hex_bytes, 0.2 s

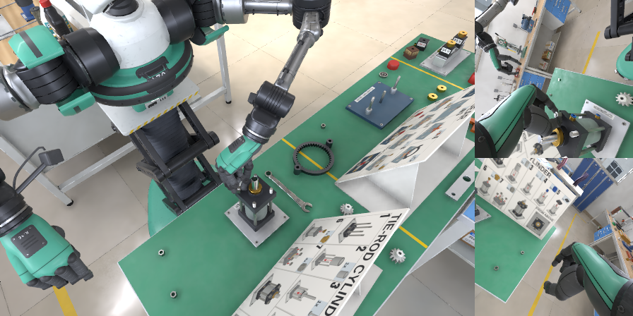R -328 522 165, -1 100 1, 71 2 -70, 21, tips 15 22 124, 15 72 125, 6 43 74, -10 40 67, -22 39 60. L -41 581 352, 10 93 -37, 97 0 26, 1, tips 17 -36 124, 16 -58 125, 6 -45 62, -10 -43 56, -22 -42 51. Base. Camera 733, -6 80 60, 100 8 0

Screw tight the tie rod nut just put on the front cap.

800800800800800800C788008008008008008008008008008008008008008008007F68197F67767FF6AEFFF80C88F8337ED760837800800800800800800800800800800800800
